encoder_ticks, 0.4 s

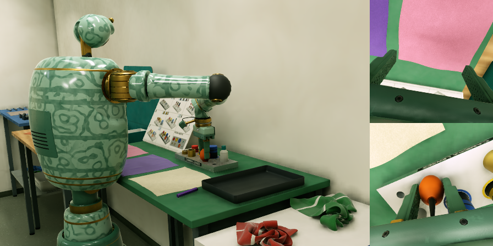R joints 94 57 -107 117 -126 87 -121, 412 -260 901, 0 0 -100, 39 92 0, 38. L joints 119 59 -113 135 123 -95 89, 351 232 1015, 2 0 -100, 22 97 0, 110. Torso joints 337. Base. Camera -801 -1448 1336, 67 72 -17, 72 -69 -5
3116,2695,831,3375,614,3041,669,38,3401,2721,761,3584,3444,972,3058,110,337,0,0,2048

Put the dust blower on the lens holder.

3117,2698,829,3383,607,3041,676,53,3401,2721,761,3585,3444,972,3059,110,337,0,0,2048
